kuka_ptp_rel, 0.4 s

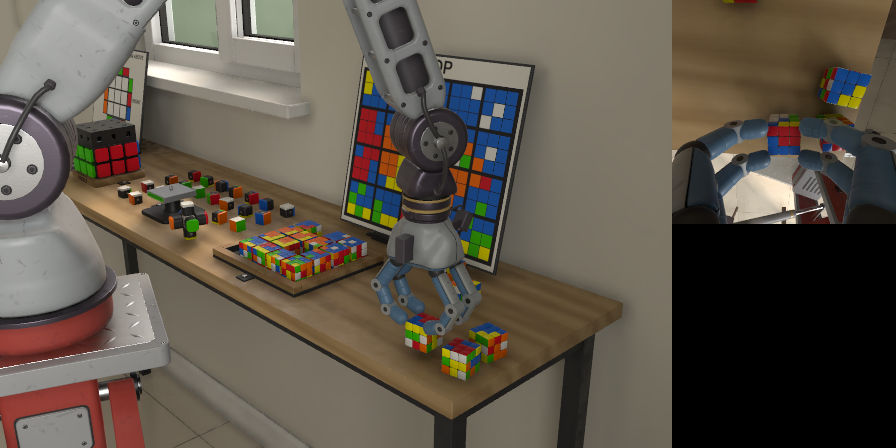R joints 96 37 122 0 21 57, 232 -458 822, 0 0 -100, -89 -46 0, 29, tips 18 -22 130, 18 22 130, -18 22 130, -18 -22 131. Torso joints 415. Base. Camera -568 -62 1286, 89 -31 -34, -34 -94 -2

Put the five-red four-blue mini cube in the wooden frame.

PTP_REL {A1 -3.85, A2 -4.28, A3 0.61, A4 0.02, A5 3.54, A6 -10.06}
GRIP(14.1)
